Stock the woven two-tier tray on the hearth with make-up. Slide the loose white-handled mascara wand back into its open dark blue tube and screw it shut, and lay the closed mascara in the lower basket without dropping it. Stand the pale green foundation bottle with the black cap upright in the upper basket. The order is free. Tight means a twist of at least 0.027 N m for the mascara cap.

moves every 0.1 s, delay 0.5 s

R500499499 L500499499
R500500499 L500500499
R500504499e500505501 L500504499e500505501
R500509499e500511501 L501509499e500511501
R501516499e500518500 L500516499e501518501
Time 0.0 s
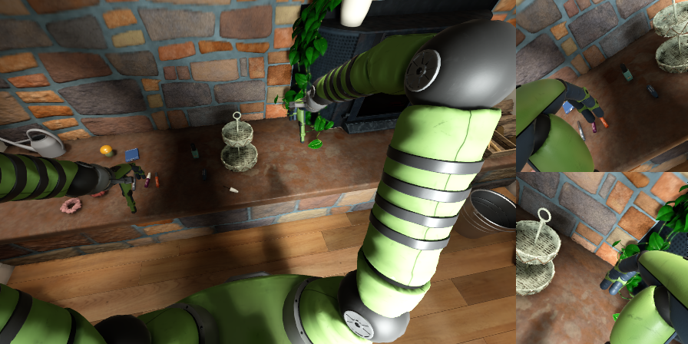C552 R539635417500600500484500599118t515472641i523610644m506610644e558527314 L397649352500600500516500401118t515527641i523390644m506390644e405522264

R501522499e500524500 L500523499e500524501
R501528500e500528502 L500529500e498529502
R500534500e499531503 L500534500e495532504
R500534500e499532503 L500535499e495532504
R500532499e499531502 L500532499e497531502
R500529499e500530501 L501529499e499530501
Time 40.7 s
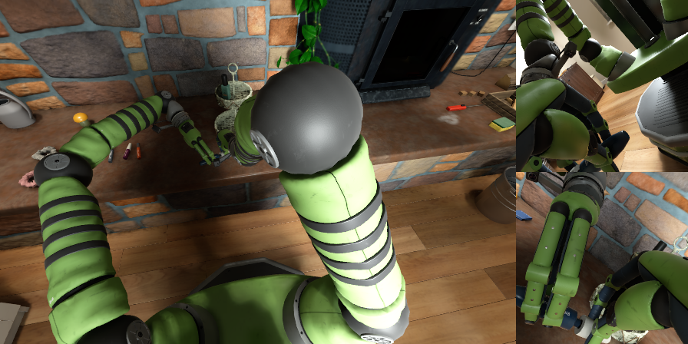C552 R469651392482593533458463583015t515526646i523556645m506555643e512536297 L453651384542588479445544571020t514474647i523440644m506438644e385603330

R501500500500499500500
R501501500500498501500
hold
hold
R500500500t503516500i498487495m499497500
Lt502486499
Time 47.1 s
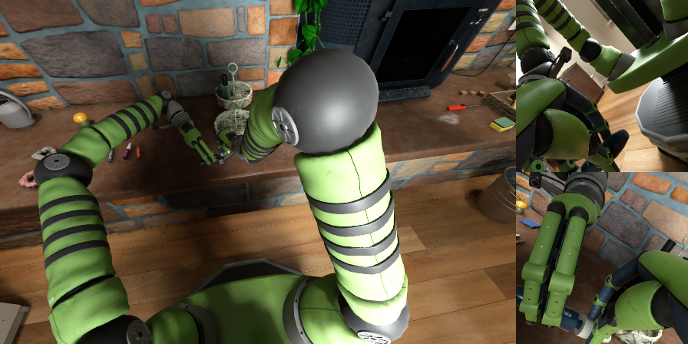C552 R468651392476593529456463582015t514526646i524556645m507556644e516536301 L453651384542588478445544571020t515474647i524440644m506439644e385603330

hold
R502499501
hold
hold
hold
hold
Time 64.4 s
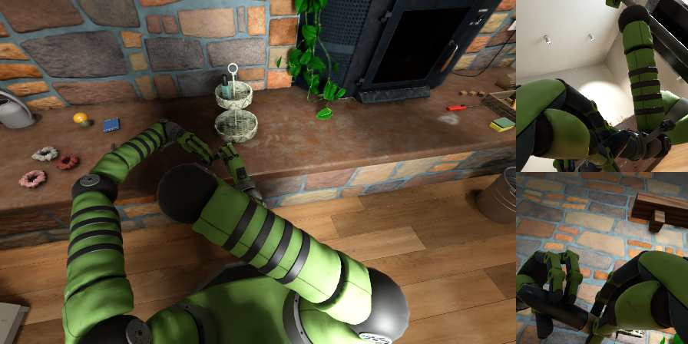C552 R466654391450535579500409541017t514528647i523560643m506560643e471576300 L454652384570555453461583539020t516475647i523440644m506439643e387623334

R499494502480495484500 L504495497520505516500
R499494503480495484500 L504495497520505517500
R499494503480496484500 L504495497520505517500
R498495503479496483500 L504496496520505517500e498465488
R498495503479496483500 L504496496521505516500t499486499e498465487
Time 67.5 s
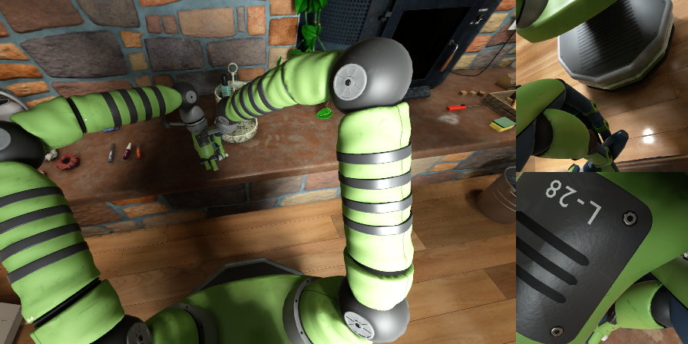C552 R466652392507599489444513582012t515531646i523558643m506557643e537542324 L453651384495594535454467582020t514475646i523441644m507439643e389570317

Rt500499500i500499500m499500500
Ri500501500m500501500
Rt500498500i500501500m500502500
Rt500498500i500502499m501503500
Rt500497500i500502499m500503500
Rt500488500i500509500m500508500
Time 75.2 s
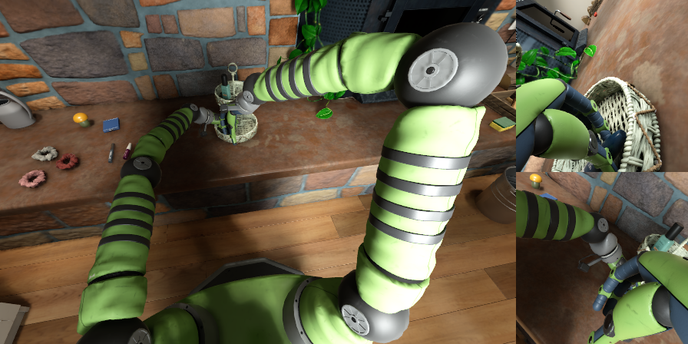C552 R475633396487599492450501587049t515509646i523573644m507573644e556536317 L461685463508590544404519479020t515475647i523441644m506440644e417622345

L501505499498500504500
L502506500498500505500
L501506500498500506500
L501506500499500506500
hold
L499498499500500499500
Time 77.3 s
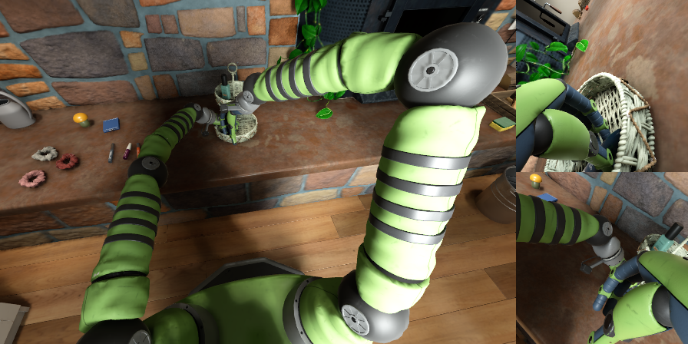C552 R475633396487599492450501587049t515509646i523573644m507573644e556536317 L461687464504591542403514478024t515477647i523438644m506437643e421623345

L499498498500500498500t501503500
L499495498502500494500
L497492498503500490500
L497490497505500487500
L496488497505500485500t499500500
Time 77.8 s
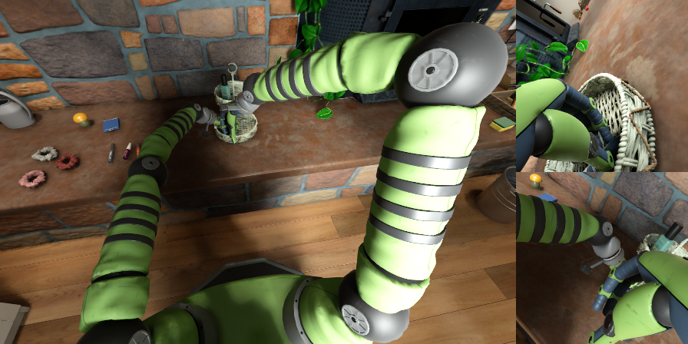C552 R475633396487599492450501587049t515509646i523573644m507573644e556536317 L461687464504591542403514479030t515481647i523435644m506435643e421623345

L497488497506500484500t499500500
L497487497505500483500
L497488497506500483500
L497488497506500483500
L496488497506500483500
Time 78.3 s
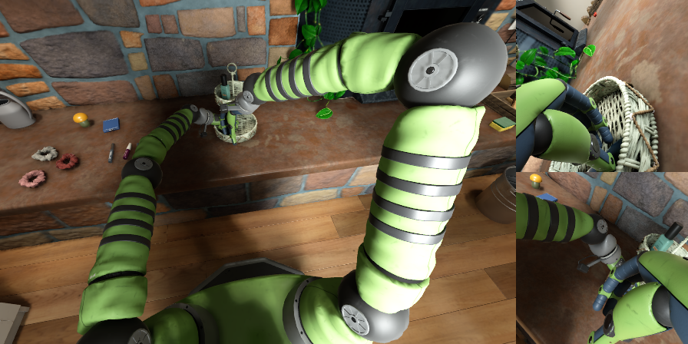C552 R475633396487599492450501587049t515509646i523573644m507573644e556536317 L461685463513589545405524479032t516483647i523435644m506435643e413624344

L497488498505499483500
L497488497505500483500
L497488498506500483500
L497489497506500483500
L497489498506500483500
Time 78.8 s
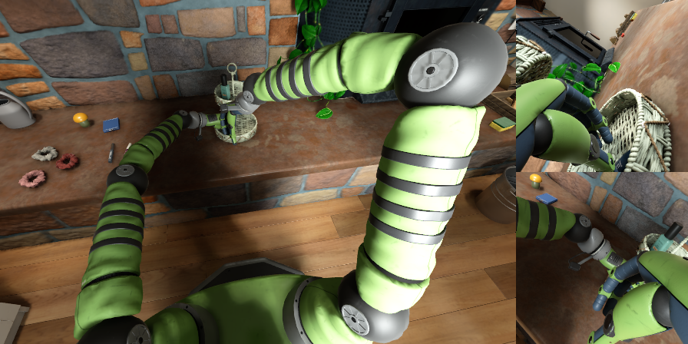C552 R475633396487599492450501587049t515509646i523573644m507573644e556536317 L461680463531580551413546482032t515483647i523435644m506435643e403630341

L497489497506499484500
L495489491505500485500
L491490477504499488500
L487490460503500491500
L482491444
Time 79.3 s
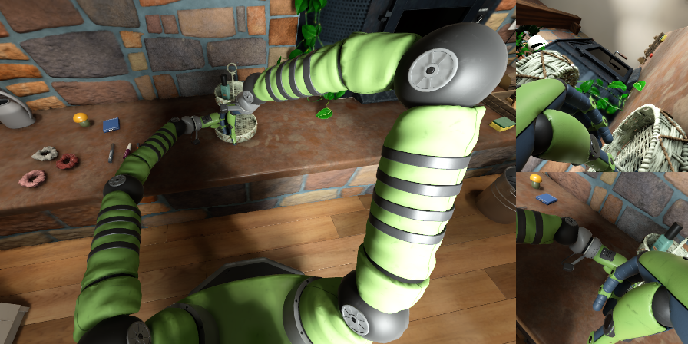C552 R475633396487599492450501587049t515509646i523573644m507573644e556536317 L460675462550566557427567486032t515483647i523435644m506435643e399639338

L480491435
L480493433
L483494438
L486495449
L490496463
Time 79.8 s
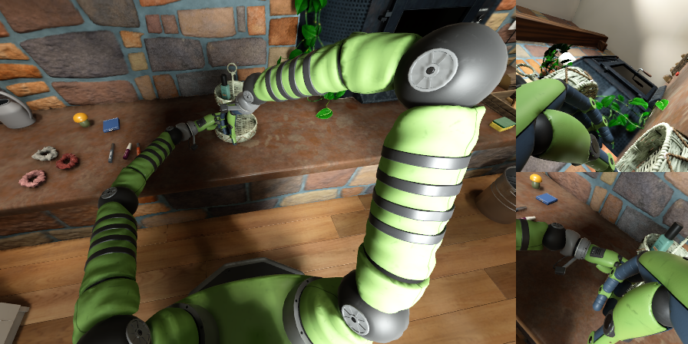C552 R475633396487599492450501587049t515509646i523573644m507573644e556536317 L458671455558555560438578489032t515483647i523435644m506435643e385646329

L495497478
hold
hold
L500499499
hold
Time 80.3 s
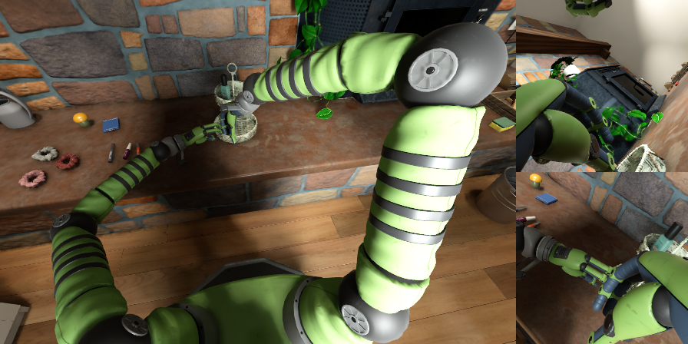C552 R475633396487599492450501587049t515509646i523573644m507573644e556536317 L451668432559554561439579489032t515483647i523435644m506435643e364648311

hold
hold
R513499498
R527498497
R546497495
R558497493
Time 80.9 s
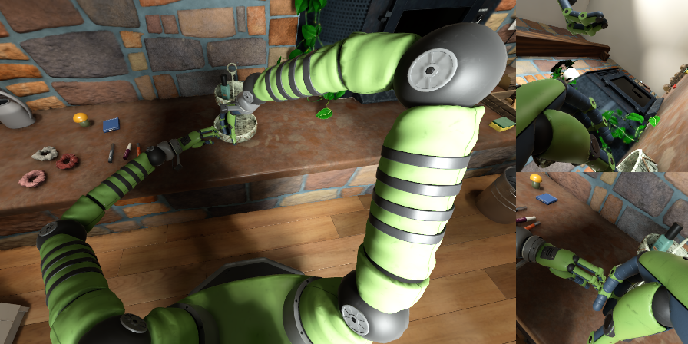C552 R475633396487599492450501587049t515509646i523573644m507573644e556536317 L450668429559554560439579489032t515483647i523435644m506435643e363648309

R565497493
R564497492
R556497493
R544497494
R528498496
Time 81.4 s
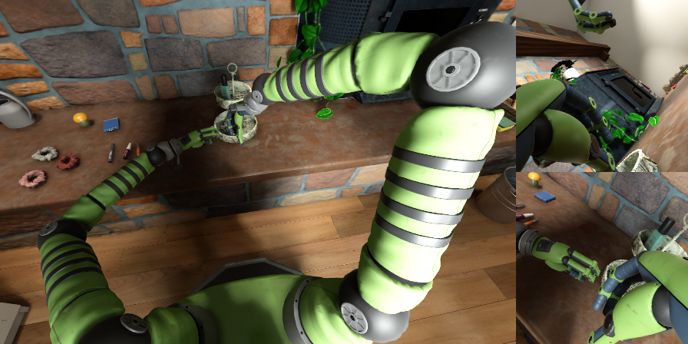C552 R486632395487599492450500587049t515509646i523573644m507573644e564535314 L450668429559554560439579489032t515483647i523435644m506435643e363648309

hold
hold
hold
hold
hold
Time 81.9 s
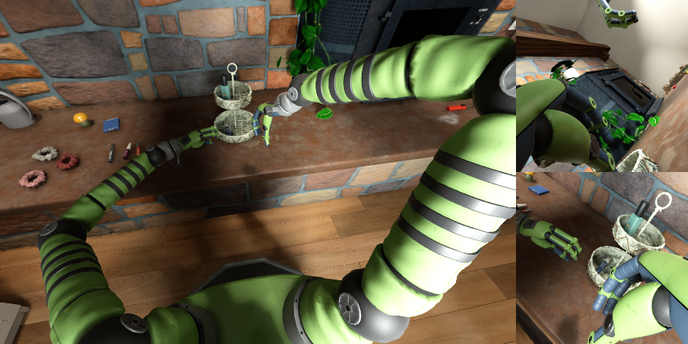C552 R506632392487599492450500587049t515509646i523573644m507573644e577534306 L450668429559554560439579489032t515483647i523435644m506435643e363648309

hold
hold
hold
hold
hold
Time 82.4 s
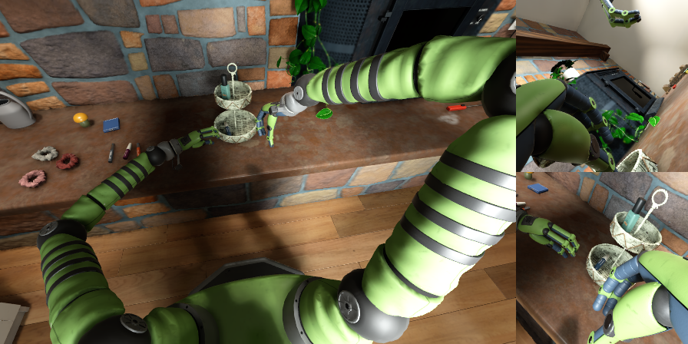C552 R507632392487599492450501587049t515509646i523573644m507573644e577534306 L450668429559554560439579489032t515483647i523435644m506435643e363648309

hold
hold
hold
hold
hold
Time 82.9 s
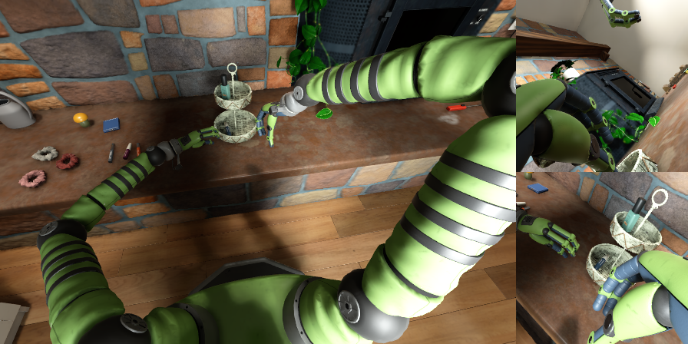C552 R507632392487599492450501587049t515509646i523573644m507573644e577534306 L450668429559554560439579489032t515483647i523435644m506435643e363648309

done
